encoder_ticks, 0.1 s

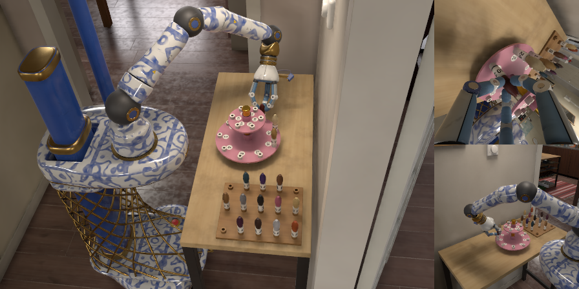R joints -52 55 -21 72 -12 84 139, 480 214 927, -7 -64 -76, -13 -75 64, 14, tips 0 -12 146, 14 8 146, -15 8 146. Torso joints 541. Base. Camera 601 -1028 2070, -16 67 -73, 99 15 -9
1451,2671,1810,2868,1915,3001,3629,14,0,-12,146,14,8,146,-15,8,146,541,0,0,2048

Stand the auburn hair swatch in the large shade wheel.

1452,2677,1811,2867,1917,2995,3631,0,0,-10,145,4,6,141,-5,5,141,541,0,0,2048
